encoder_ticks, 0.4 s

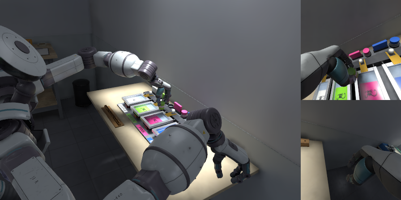R joints 142 79 -97 100 62 -84 64, 725 -615 1036, 0 0 -100, 72 -70 0, 26, tips 21 35 153, 34 81 154, 9 81 154. L joints 134 25 -93 92 64 -85 82, 852 -4 1009, -1 0 -100, -97 -23 1, 28, tips 22 -32 153, 30 -80 154, 6 -81 155. Torso joints 337. Base. Camera 189 -933 1616, 47 75 -46, 86 -51 4
3659,2949,949,3189,2753,1092,2780,26,21,35,153,34,81,154,9,81,154,3572,2334,987,3097,2772,1080,2976,28,22,-32,153,30,-80,154,6,-81,155,337,0,0,2048

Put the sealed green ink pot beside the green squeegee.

3657,2950,947,3189,2753,1094,2781,26,21,35,153,34,81,154,9,82,154,3548,2319,981,2938,2765,1163,2857,14,23,-47,149,30,-72,152,6,-76,153,338,0,0,2048
